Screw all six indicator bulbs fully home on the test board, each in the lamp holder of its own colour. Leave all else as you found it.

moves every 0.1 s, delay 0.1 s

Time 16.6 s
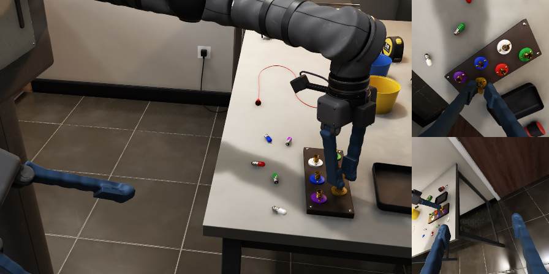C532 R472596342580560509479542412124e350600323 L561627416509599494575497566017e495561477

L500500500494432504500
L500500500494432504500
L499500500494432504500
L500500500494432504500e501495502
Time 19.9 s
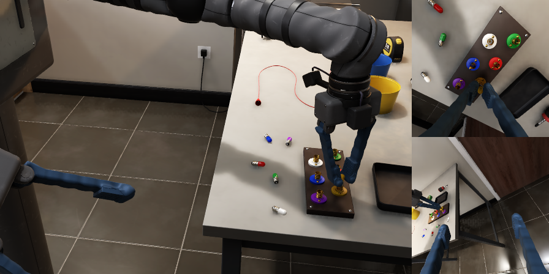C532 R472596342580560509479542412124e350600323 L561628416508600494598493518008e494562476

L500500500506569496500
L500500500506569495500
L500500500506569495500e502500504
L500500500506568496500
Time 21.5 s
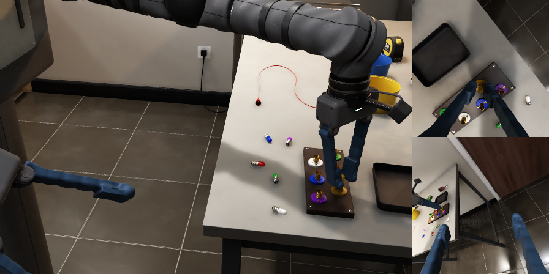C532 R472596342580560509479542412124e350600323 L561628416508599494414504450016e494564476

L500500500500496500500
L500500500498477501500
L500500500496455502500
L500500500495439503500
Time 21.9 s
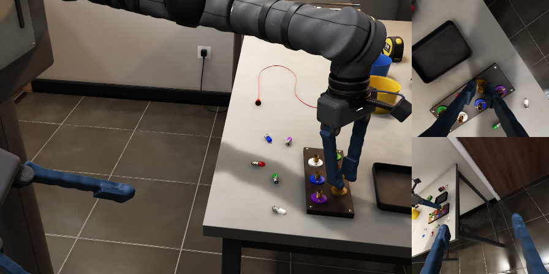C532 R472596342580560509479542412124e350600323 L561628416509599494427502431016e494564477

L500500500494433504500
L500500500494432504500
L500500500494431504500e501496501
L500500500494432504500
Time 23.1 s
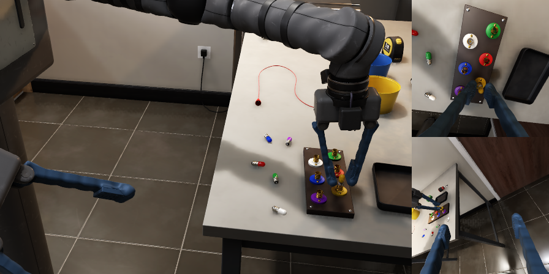C532 R472596342580560509479542412124e350600323 L561628416509599494600491500016e495563478

L500500500494432504500
L500500501494432504500
L500500500494431504500
L500500500494431504500
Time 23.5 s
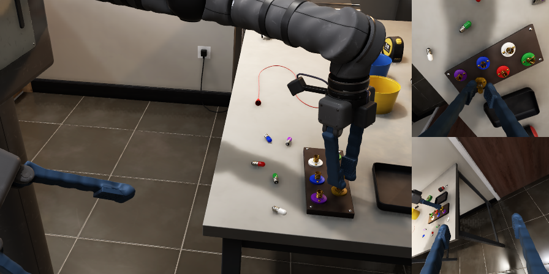C532 R472596342580560509479542412124e350600323 L561628416509599495568498574016e495561477

L500500500494432504500
L499500500494432504500
L499500500494432504500e501495502
L500500500494432504500e501494502
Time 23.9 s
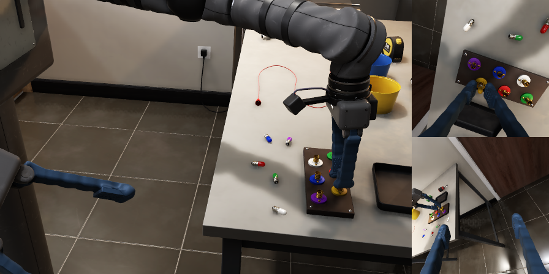C532 R472596342580560509479542412124e350600323 L561628416508600495481507598016e495561477

L501500500494432503500
L500500500494432503500
L500500500494435503500
L500500500496454503500
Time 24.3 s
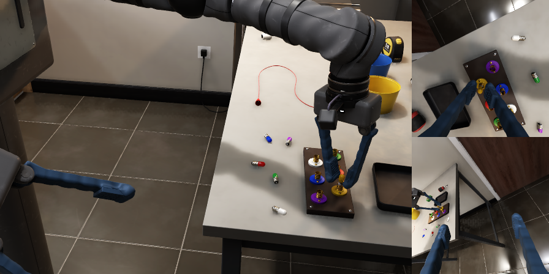C532 R472596342580560509479542412124e350600323 L561628416509599495421510560016e495559477

hold
hold
L499500500500499500484
hold
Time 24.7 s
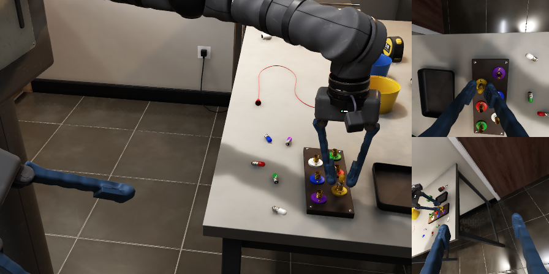C532 R472596342580560509479542412124e350600323 L561628416508600495406510534016e494559476

hold
hold
hold
hold
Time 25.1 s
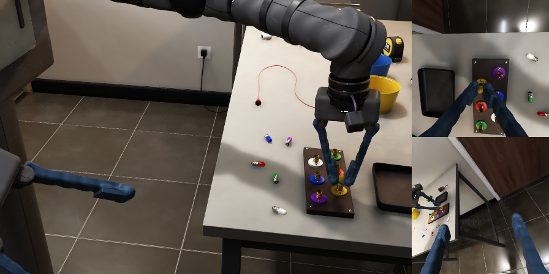C532 R472596342580560509479542412124e350600323 L561628416508599495406510533008e495559477

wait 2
L500500500502523499500
L500500500504547497500
L500500500505564496500
L500500500506568496500e501500503
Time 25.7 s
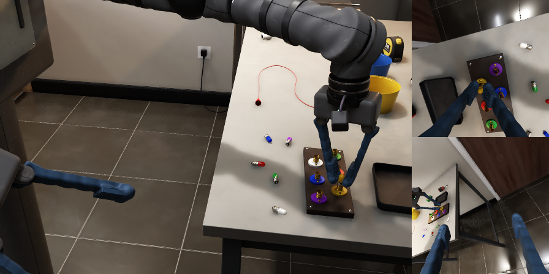C532 R472596342580560509479542412124e350600323 L561628416509599495422510562008e495560477

L500500500506568496500
L500500500506568496500
L500500500506568497500
L500500500506568497500
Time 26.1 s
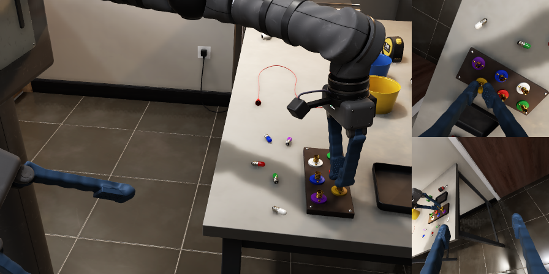C532 R472596342580560509479542412124e350600323 L561628416509599494494507600008e495560478

L500500500506568496500
L499500500506568495500
L500500500506568495500
L500500500507569496500e500499499
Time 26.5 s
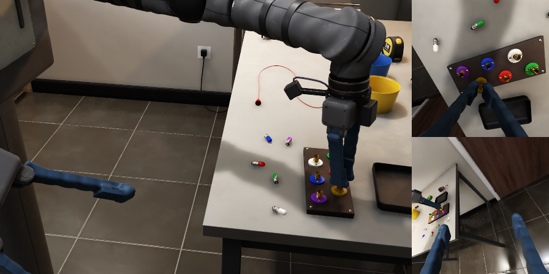C532 R472596342580560509479542412124e350600323 L561628416509599494576497565008e495562478

L500500500507569496500
L500500500507568496500
L500500500506568496500
L500500500506568496500
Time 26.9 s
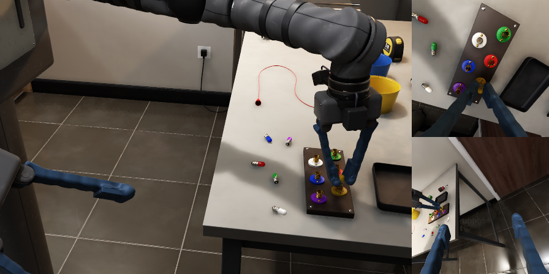C532 R472596342580560509479542412124e350600323 L561628416508600494600492498008e494562477

L500500500506569496500
L500500500506568495500
L500500500506568495500
L500500500506568496500e501500504
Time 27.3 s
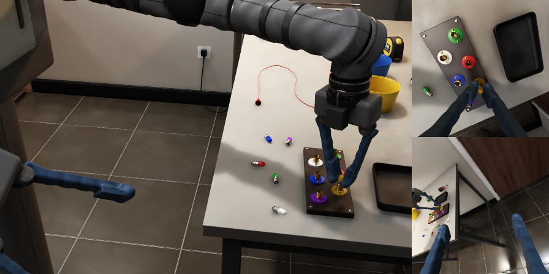C532 R472596342580560509479542412124e350600323 L561628416508600495565490425008e494563476

L500500500506569496500
L500500500506569496500
L500500500506568496500
L500500500506568496500
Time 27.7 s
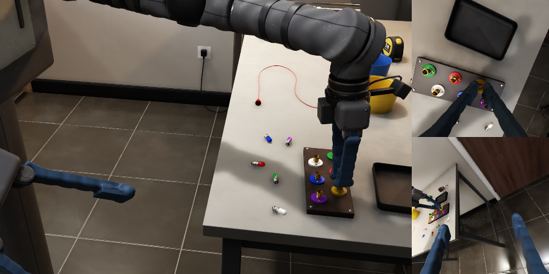C532 R472596342580560509479542412124e350600323 L561628416509599494488495401008e494564477

L500500500506568496500
L500500500506565497510
L500500500504546498508
hold
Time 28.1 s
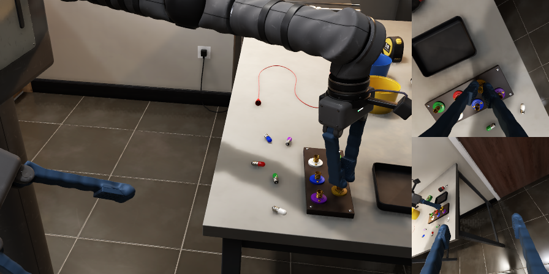C532 R472596342580560509479542412124e350600323 L561628416508600494417504445011e494565476

hold
L500500500500497499500
L500500500498477501500e502497504
L500500500496455502500
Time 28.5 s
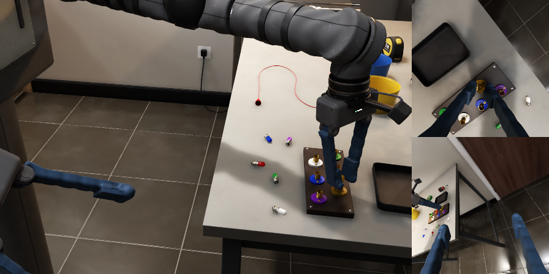C532 R472596342580560509479542412124e350600323 L561628416509599494417504444017e494565476

L500500500495438503500
L500500500494433504500
L500500500494432504500
L500499500494432504500
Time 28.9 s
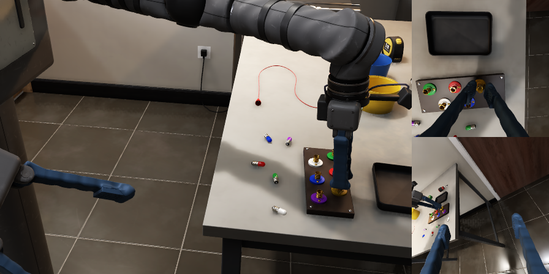C532 R472596342580560509479542412124e350600323 L561628416509599494470497405017e494564477

L499500499494432504500
L500500500494432504500e501496502
L500500500494432504500
L501499501494431504500
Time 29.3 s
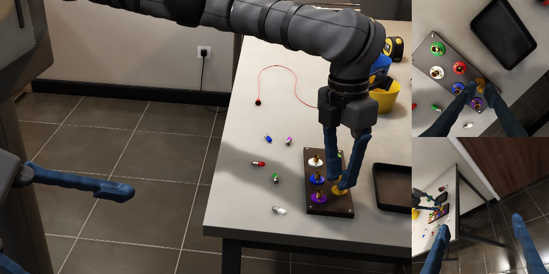C532 R472596342580560509479542412124e350600323 L561628416509599494558490419017e494563477

L499500500494431504500
L500500500494431504500
L500501500494432504500
L500500500494432504500e500495499
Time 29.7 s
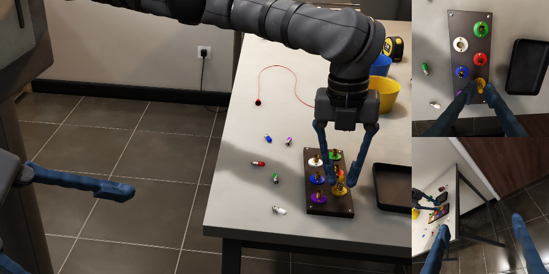C532 R472596342580560509479542412124e350600323 L561628416509599494597490480017e495563477

L499500500494432504500
L500499501494432504500
L500500500494432504500
L500500500494432504500
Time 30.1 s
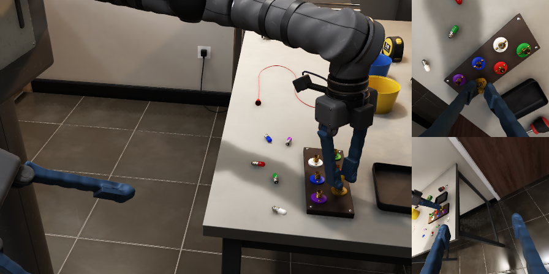C532 R472596342580560509479542412124e350600323 L561628416509599494581496558017e495562478

L500500500494432504500
L500500500494431504500
L500500501494431504500e500495499
L500500500494432504500e500494499
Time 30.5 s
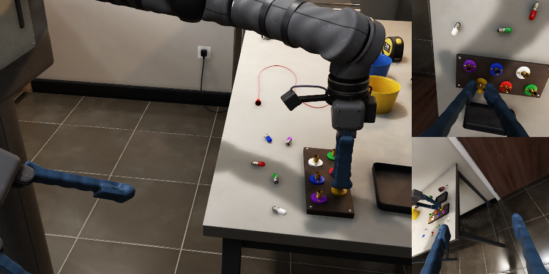C532 R472596342580560509479542412124e350600323 L561628416509599494512505599017e495562477

L500500500494432504500
L500500500494432504500
L500500499494432504500
L500499500494435503500
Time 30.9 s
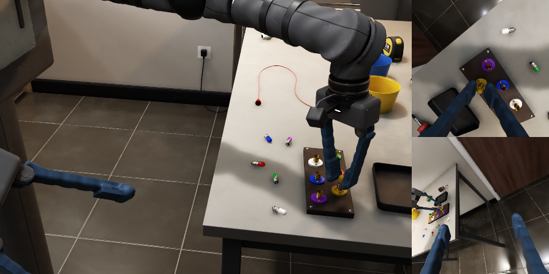C532 R472596342580560509479542412124e350600323 L561628416508600495427510568017e495560477

L500500500496455502500
L500500500498477501500
hold
L500500500500499500484
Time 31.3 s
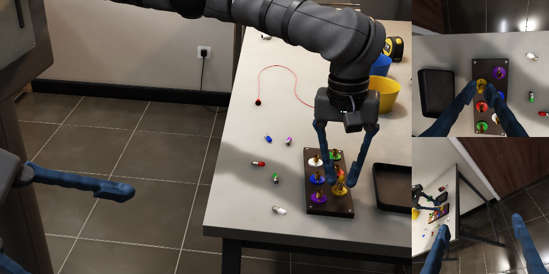C532 R472596342580560509479542412124e350600323 L561628416509599494406510534017e495560477

hold
hold
hold
hold
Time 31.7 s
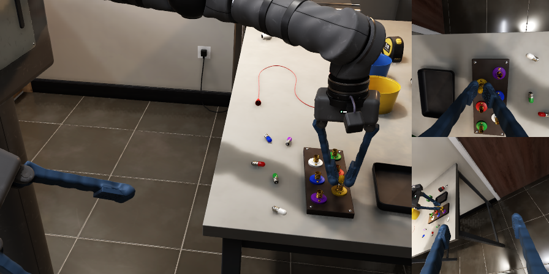C532 R472596342580560509479542412124e350600323 L561628416509599494406510534009e495560477

hold
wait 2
L499500500502523499500
L499500500504546498500
L500500500506563497500e500500500
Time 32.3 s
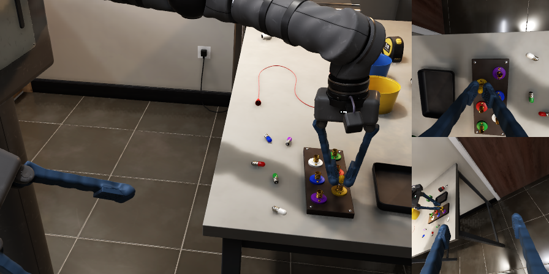C532 R472596342580560509479542412124e350600323 L561628416509599494412510546008e495560477

L500500500506567497500
L500500500506568496500
L500500500506568496500
L500500500506569496500
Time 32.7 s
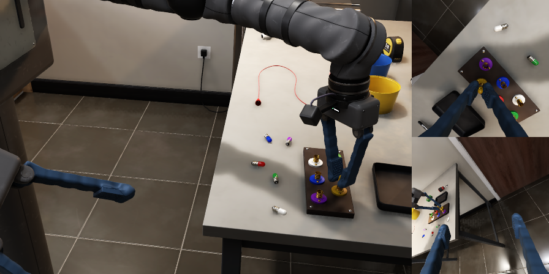C532 R472596342580560509479542412124e350600323 L561628416508599494473508596008e495561477

L500500500506569496500
L500500500506568496500
L500500500506568496500e500500500
L500500500506568496500e499499499
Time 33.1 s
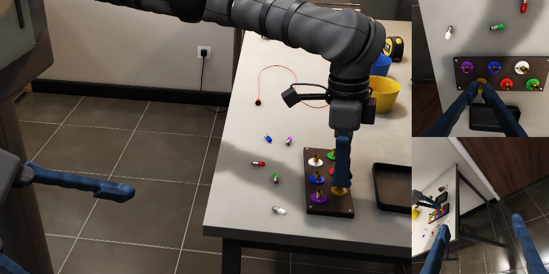C532 R472596342580560509479542412124e350600323 L561628416508599494544502590008e495562477

L500500500507568496500
L500500500506568496500
L500500500506568496500
L500500500506569496500
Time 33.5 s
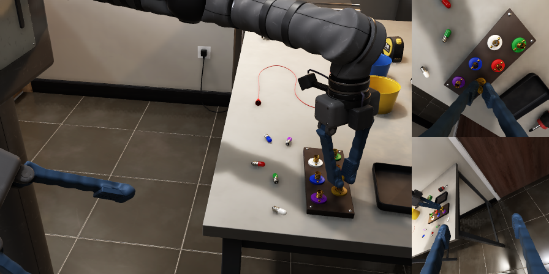C532 R472596342580560509479542412124e350600323 L561628416508600494598493519008e494563477

L500500500506569495500
L500500500506569495500
L500500500506568495500e501500503
L500500500506568496500
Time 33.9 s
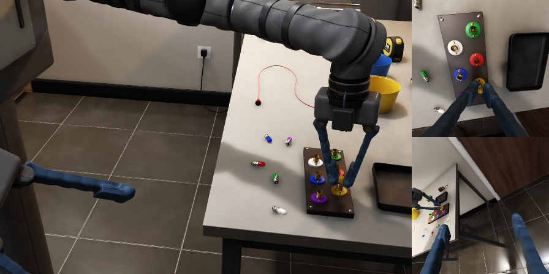C532 R472596342580560509479542412124e350600323 L561628416508599494579490440008e494564477

L500500500506568496500
L500500500506568496500
L500500500506569496500
L499500500506569496500
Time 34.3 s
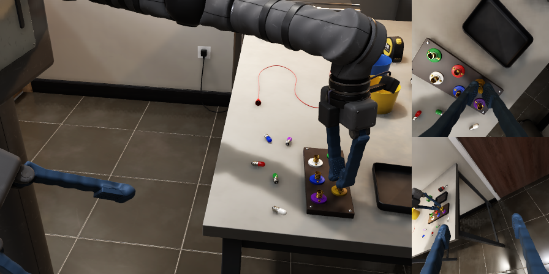C532 R472596342580560509479542412124e350600323 L561628416508600495509494401008e494564476

L499500500506568496500
L499500500506568496500
L499500500505565496510e501499502
L499500500504546498508
